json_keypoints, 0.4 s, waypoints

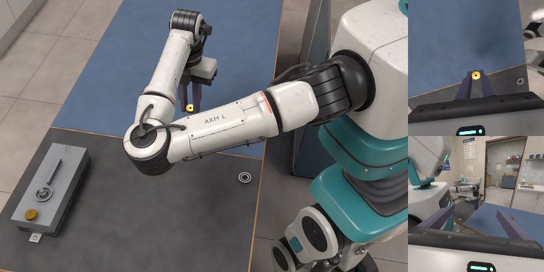R 275 -197 428, 16 97 -19, 97 -19 -16, 128. L 362 346 103, 0 0 -100, -75 -66 0, 23. Base. Camera -312 654 883, 57 -29 -77, -46 -89 0
{"right": {"points": [256.5, -313.1, 451.0, 203.7, -182.8, 440.1, 347.1, -210.9, 416.0]}, "left": {"points": [362.1, 345.4, 222.5, 345.4, 331.2, 102.6, 377.8, 360.0, 102.5]}, "base": [0.0, 0.0, 0.000]}

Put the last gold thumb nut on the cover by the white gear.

{"right": {"points": [256.5, -313.1, 451.1, 203.7, -182.8, 440.1, 347.0, -210.8, 416.0]}, "left": {"points": [373.4, 416.4, 226.7, 369.2, 408.3, 106.6, 377.2, 426.6, 106.7]}, "base": [0.0, 0.1, 0.000]}
